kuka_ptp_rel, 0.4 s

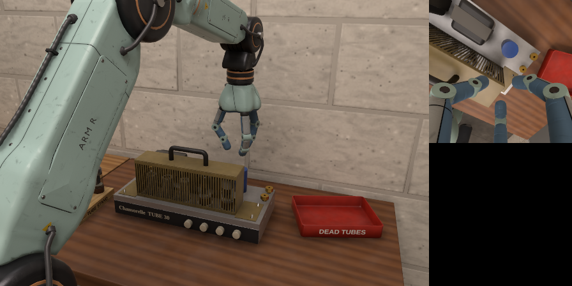R joints 8 25 75 1 72 77, 546 -81 1082, 1 -1 -100, 8 -100 1, 38, tips 0 -27 147, 23 13 146, -24 14 147. Torso joints 264. Base. Camera -232 -325 1408, 87 34 -37, 37 -93 0

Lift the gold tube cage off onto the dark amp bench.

PTP_REL {A1 -4.08, A2 -3.49, A3 2.75, A4 -0.61, A5 0.74, A6 -26.81}
GRIP(38.4)
